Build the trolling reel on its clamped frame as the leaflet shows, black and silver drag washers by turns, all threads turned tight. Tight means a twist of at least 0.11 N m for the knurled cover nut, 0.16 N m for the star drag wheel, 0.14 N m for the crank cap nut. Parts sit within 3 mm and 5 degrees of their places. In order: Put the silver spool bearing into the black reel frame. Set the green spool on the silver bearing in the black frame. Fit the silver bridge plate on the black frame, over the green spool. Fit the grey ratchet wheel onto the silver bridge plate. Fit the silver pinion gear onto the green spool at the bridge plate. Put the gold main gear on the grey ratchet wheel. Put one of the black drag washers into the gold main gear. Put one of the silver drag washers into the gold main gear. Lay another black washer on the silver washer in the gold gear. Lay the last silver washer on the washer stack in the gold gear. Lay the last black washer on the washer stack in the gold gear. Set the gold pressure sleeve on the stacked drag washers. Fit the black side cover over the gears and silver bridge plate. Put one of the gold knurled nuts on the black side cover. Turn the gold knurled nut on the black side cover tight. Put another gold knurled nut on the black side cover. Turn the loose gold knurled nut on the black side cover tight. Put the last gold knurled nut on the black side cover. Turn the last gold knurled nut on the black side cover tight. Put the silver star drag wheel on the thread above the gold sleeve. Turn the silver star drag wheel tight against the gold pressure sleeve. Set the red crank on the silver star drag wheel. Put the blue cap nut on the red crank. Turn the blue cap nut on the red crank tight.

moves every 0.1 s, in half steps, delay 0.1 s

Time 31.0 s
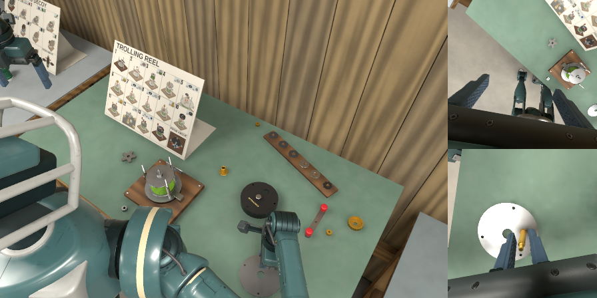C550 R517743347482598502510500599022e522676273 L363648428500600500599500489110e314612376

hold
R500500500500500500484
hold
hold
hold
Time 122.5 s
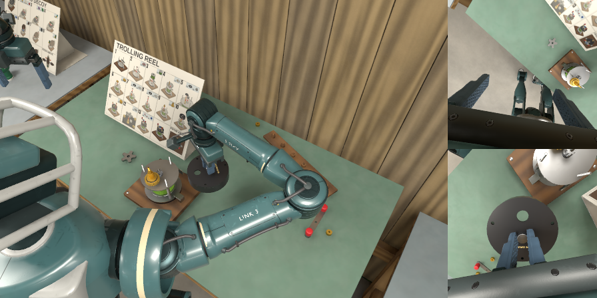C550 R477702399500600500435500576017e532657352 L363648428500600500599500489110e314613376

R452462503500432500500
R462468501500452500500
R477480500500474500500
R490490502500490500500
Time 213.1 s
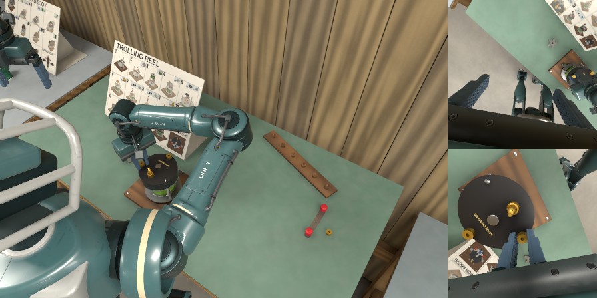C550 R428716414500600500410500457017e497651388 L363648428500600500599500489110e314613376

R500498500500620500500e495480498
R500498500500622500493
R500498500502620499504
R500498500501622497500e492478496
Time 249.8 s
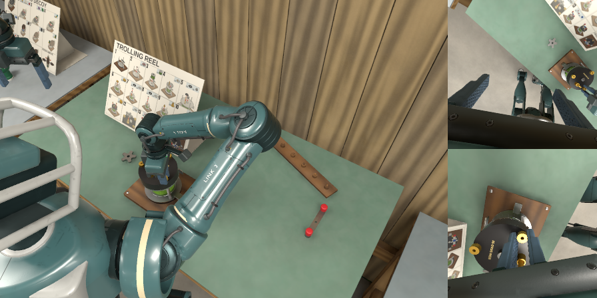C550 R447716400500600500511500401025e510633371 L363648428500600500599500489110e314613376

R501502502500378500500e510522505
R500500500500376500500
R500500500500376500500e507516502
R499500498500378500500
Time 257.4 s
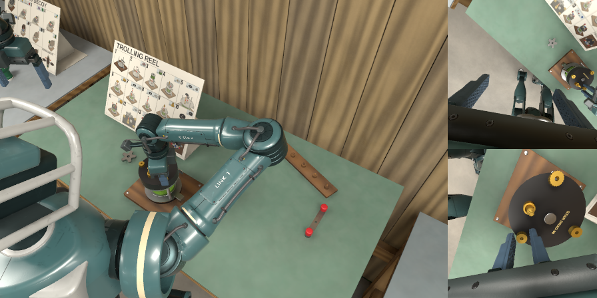C550 R447716400500600500470500595025e516647373 L363648428500600500599500489110e314613376

R500502500500378500500
R500500500500378500500
R500500500500380500500e501508502
R500500500499378498500
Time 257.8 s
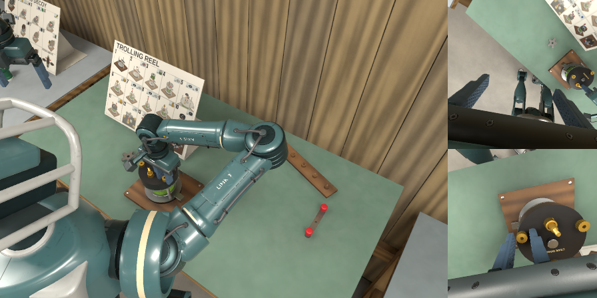C550 R447716400500600500407500538025e516649373 L363648428500600500599500489110e314613376

R498500501500376500500
R500500500500378500500e500508500
R502500499500378500500
R500498500500388500500
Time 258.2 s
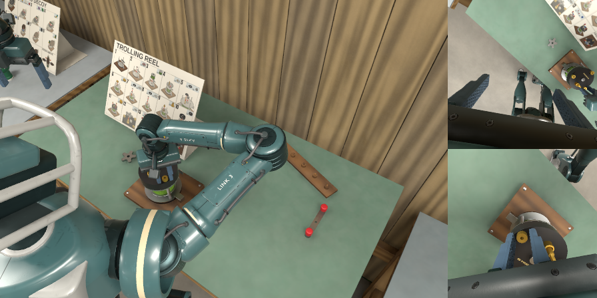C550 R447716400500600501413500451025e517651373 L363648428500600500599500489110e314613376

R500500500499426498500
R500502500499470498500
hold
hold
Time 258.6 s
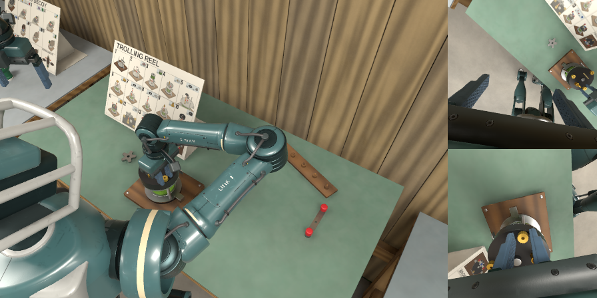C550 R447716400500600500442500419025e517652374 L363648428500600500599500489110e314613376

R500500500500550500488
R500498500500600500500e497486499
R500498500501620502500
R500500500503622501500
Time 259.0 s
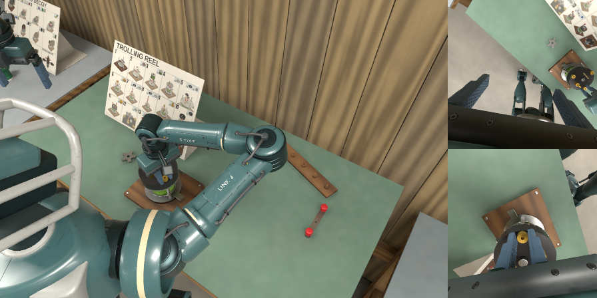C550 R447716399500600500412500453017e516651373 L363648428500600500599500489110e314613376

R500500500500622500493e497488499
R500500500500624500500
R500500500500622500500
R500500500500622500500e494488500
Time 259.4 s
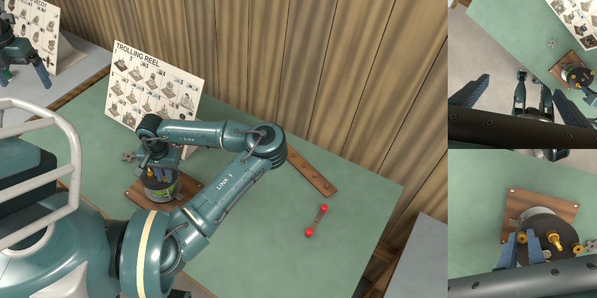C550 R447716399500600500408500539017e516649373 L363648428500600500599500489110e314613376

R500500500500622500500
R500500500500622500500
R500500500502624499500e495484498
R500500500502622499500
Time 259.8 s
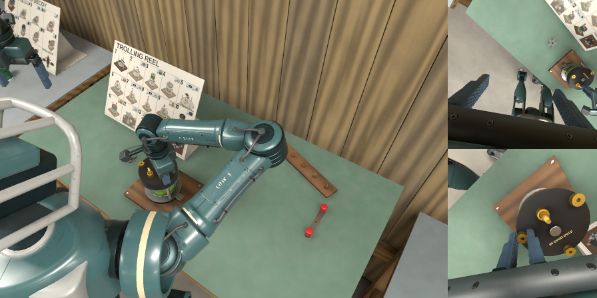C550 R447716399500600500472500596017e515646373 L363648428500600500599500489110e314613376

R501500502500622500500
R501500502500620500500e494486500
R501500502502622499500
R501500502502624499500
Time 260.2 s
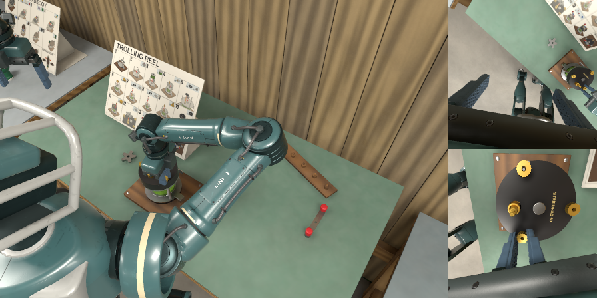C550 R447716399500600500557500582017e514643372 L364648428500600500599500489110e314613376

R501500502502622499500e491484499
R501500502502622499500
R501500502502620499500e492480496
R501500502500622500500
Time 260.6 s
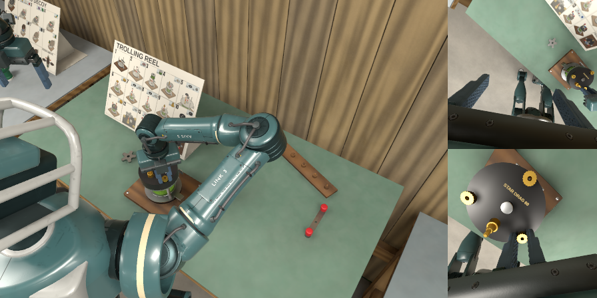C550 R447716399500600500600500507017e513640372 L363648428500600500599500489110e314613376

R501500502500620500500
R501500502502624499500e490478497
R501500502502622499500
R501500502502622499500
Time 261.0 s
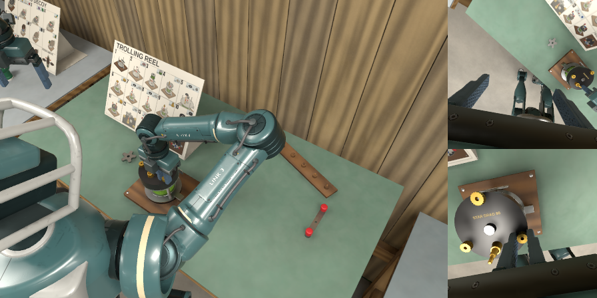C550 R447716399499600500569500427017e511636371 L363648428500600500599500489110e314613376

R501500502500622500500e486476497
R501500502500614500500
R501500502500572500500
R501500502500528500500
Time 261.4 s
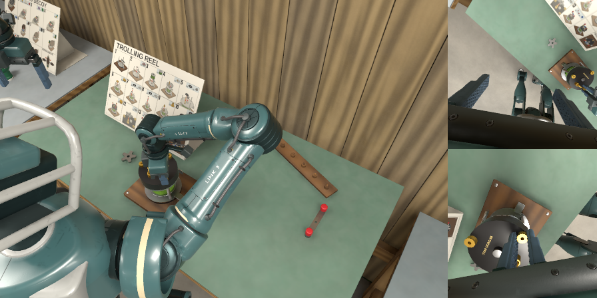C550 R447716399499600500493500400017e509632370 L363648428500600500599500489110e314613376

hold
hold
R501500502500450500510
R501500502500400500508
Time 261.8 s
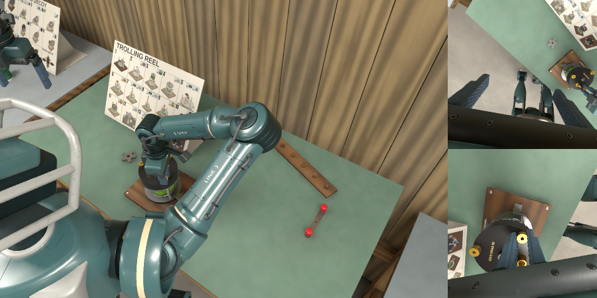C550 R447716399499600500491500400017e510633371 L363648428500600500599500489110e314613376

R502502499500380500500
R499500498500378500500e508516504
R499500498500378500500
R500500500500378500500
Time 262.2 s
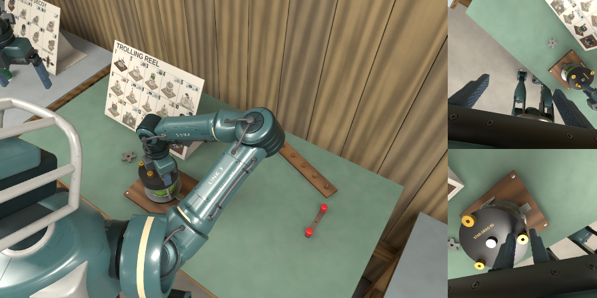C550 R447716400500600500570500429025e512637371 L364648428500600500599500489110e314613376

R500500500500378500500
R500500500500380500500e503514503
R500500500499378498500
R498500501500378500500
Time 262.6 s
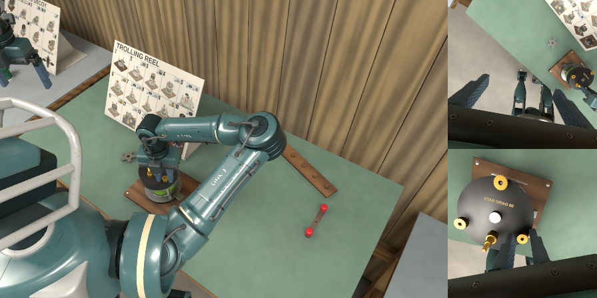C550 R447716399500600500600500509025e513641372 L363648428500600500599500489110e314613376

R500500500500378500500e503516503
R500500500500378500500
R500500500500376500500
R500500500498378501500e504512501
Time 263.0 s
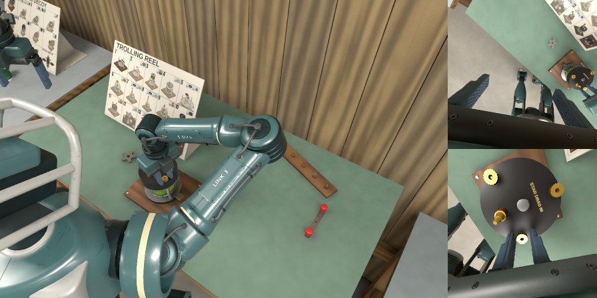C550 R447716400500600500555500583025e515644373 L363648428500600500599500489110e314613376

R500500500498378501500
R500500500500380500500
R500502500500378500500e504510501
R500500500500378500500
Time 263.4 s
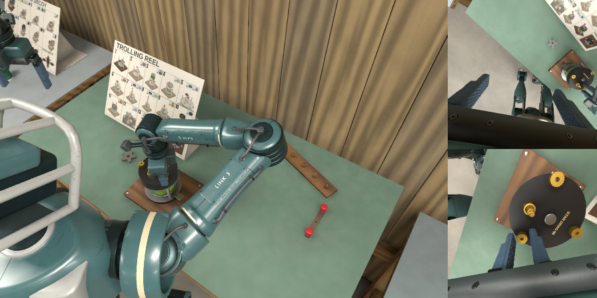C550 R447716400500600500471500596025e515647373 L363648428500600500599500489110e314613376

R500500500500378500500
R500500500500378500500e503512501
R500500500500378500500
R500500500499378498500
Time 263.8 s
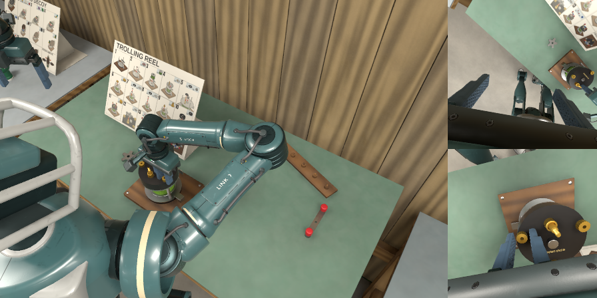C550 R447716400499600500407499538025e516649373 L363648428500600500599500489110e314613376

R500500500499378498500e501510504
R500500500500378500500
R500500500500378500500e502506499
R500500500500384500500
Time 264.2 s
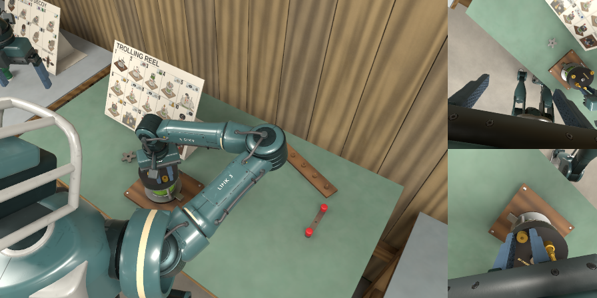C550 R447716400500600500412500453025e517652373 L363648428500600500599500489110e314613376

R498500501500426500500
R500500500500474500500
hold
hold
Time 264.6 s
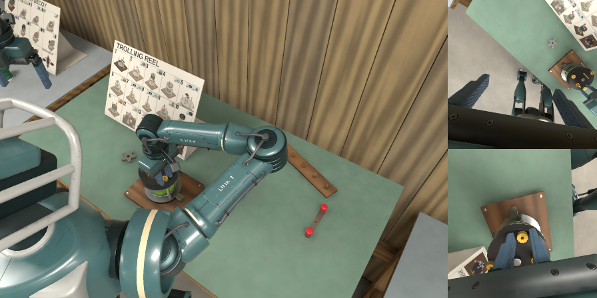C550 R447716400499600501441500419025e517652373 L363648428500600500599500489110e314613376

R500500500499500498475
hold
hold
hold
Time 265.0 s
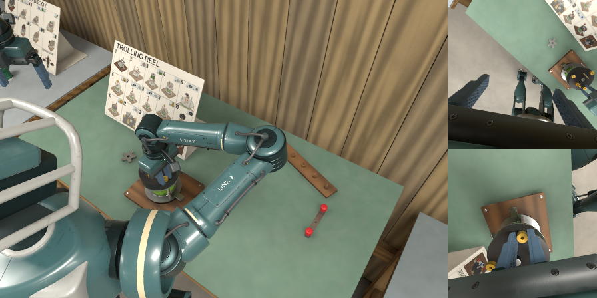C550 R447716400500600500441500419017e516652374 L363648428500600500599500489110e314613376

hold
hold
R500500500501546502500
R500500500501594502500e497492499
R500500500500614500500
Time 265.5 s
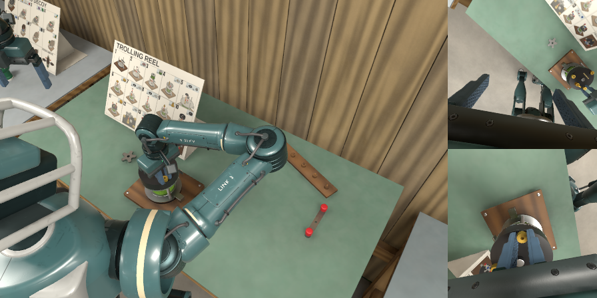C550 R447716400500600500418500442017e517652374 L363648428500600500599500489110e314613376

R500500500500614500500e497486499
R500500500500616500500
R500500500500614500500
R500500500500614500500e497488499
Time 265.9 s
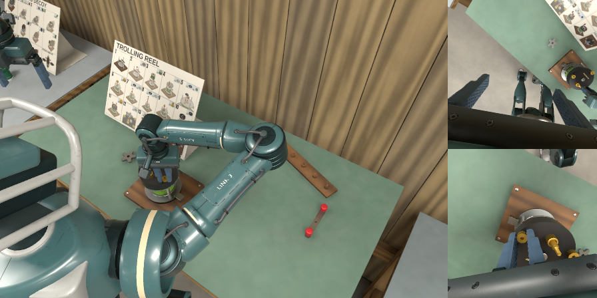C550 R447716400500600500402500521017e516650373 L363648428500600500599500489110e314613376

R500500500500616500500
R500500500500616500500
R498500501502614499500e496488499
R498500501502614499500
